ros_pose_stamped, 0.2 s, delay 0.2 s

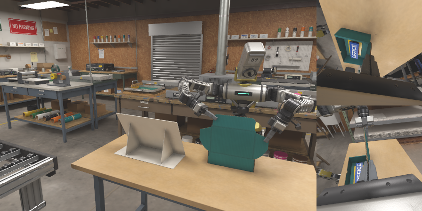R 577 -109 282, 7 88 -47, 99 0 14, 2. L 583 160 200, 0 -44 -90, 100 0 0, 2. Base. Camera 1789 98 638, -88 -41 -23, -42 91 0
right_pose: {position: {x: 0.5769, y: -0.1090, z: 0.2822}, orientation: {x: -0.581, y: -0.629, z: -0.405, w: 0.322}}
right_gripper: {position: 0.0019}
left_pose: {position: {x: 0.5826, y: 0.1600, z: 0.1999}, orientation: {x: 0.689, y: 0.688, z: -0.159, w: 0.161}}
left_gripper: {position: 0.0018}
base: {forward: 0.0000, left: 0.0000, turn_left: 0.000}

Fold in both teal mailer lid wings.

right_pose: {position: {x: 0.5540, y: -0.1088, z: 0.2704}, orientation: {x: -0.444, y: -0.694, z: -0.552, w: 0.129}}
right_gripper: {position: 0.0000}
left_pose: {position: {x: 0.5823, y: 0.1595, z: 0.1999}, orientation: {x: 0.689, y: 0.688, z: -0.160, w: 0.160}}
left_gripper: {position: 0.0000}
